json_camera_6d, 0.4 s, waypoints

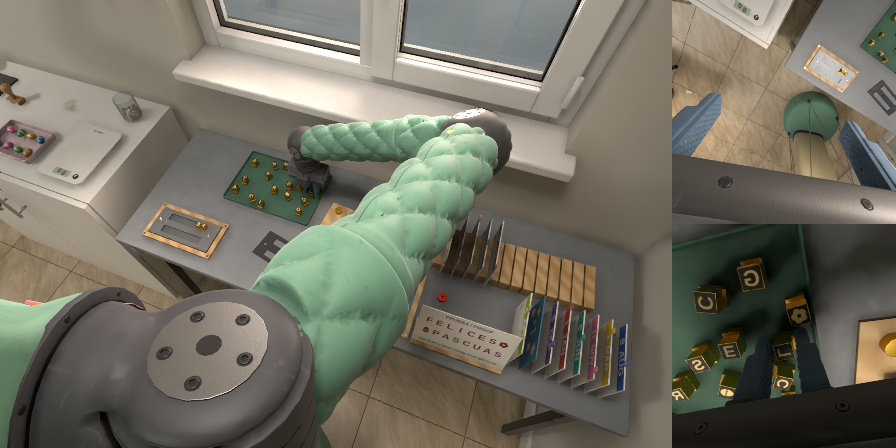R -73 -100 1230, 4 52 85, 93 29 -23, 21. L -701 -378 694, 4 52 85, 100 4 -7, 110. Base. Camera 1783, -4 -52 -85
{"right": {"position": [-0.073, -0.100, 1.230], "rotation": [0.369, -0.801, 0.471, 0.928, 0.294, -0.227], "gripper": 0.021}, "left": {"position": [-0.701, -0.378, 0.694], "rotation": [0.069, -0.853, 0.517, 0.997, 0.037, -0.073], "gripper": 0.110}, "base": [0.000, 0.000, 0.000]}

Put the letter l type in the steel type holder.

{"right": {"position": [-0.074, -0.107, 1.219], "rotation": [0.369, -0.802, 0.470, 0.928, 0.296, -0.225], "gripper": 0.000}, "left": {"position": [-0.700, -0.378, 0.694], "rotation": [0.069, -0.854, 0.516, 0.997, 0.037, -0.072], "gripper": 0.110}, "base": [0.000, 0.000, 0.000]}
